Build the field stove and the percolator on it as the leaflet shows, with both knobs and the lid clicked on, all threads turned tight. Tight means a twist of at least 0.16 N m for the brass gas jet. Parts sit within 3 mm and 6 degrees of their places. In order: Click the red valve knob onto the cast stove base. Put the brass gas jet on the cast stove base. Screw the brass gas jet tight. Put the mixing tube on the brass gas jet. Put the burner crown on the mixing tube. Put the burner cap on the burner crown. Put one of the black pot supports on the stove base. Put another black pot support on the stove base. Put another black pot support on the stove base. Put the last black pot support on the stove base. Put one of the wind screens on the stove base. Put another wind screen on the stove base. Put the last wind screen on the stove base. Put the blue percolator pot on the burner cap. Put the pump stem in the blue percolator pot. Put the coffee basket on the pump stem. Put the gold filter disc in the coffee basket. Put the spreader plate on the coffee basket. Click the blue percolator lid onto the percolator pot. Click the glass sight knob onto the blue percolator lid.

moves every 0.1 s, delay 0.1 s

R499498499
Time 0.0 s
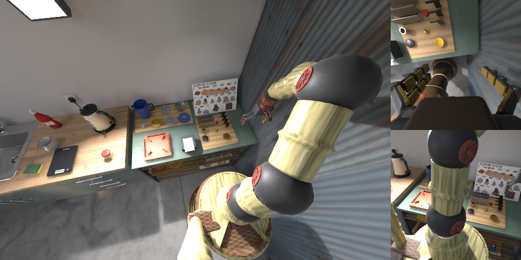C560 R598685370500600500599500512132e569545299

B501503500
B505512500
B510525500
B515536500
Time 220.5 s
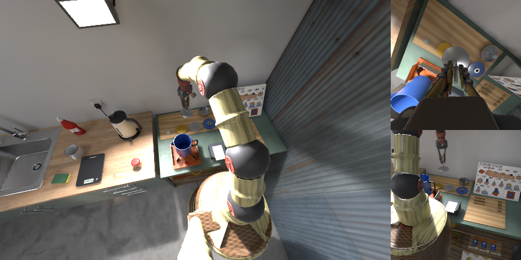C560 R486688408500600501567499574015e521564324

R498474451
R499475451
R498475452
R498475452
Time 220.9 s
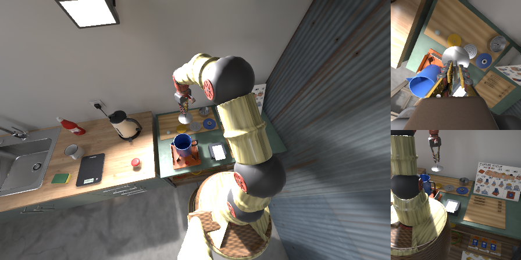C560 R485677387500600501567499574015e524551308

R498474451
R498475451
R498476451
R498478451
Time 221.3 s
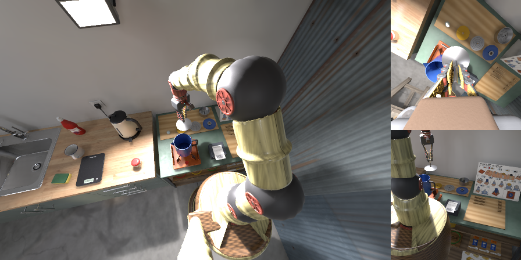C560 R484667367500600501567499574015e529541291

R498484455
R498492460
R499504470
R500513479
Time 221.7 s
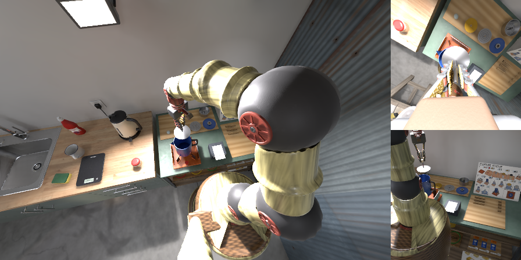C560 R483661349500600501567499574015e534536277

R500522488
R501526494
R501524498
R501518498
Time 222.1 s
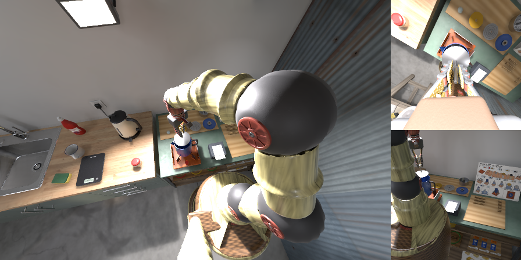C560 R483670343501600499567500574015e532537278

R502509498
hold
hold
hold
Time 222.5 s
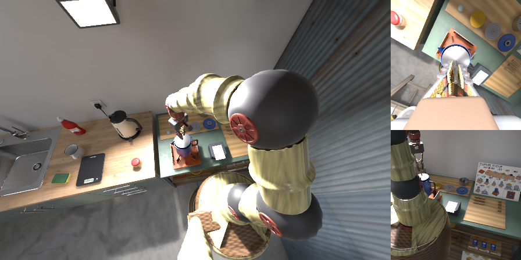C560 R483676343500600500567500574015e531538280

R501507499
R502516498
R502527498
R501534499
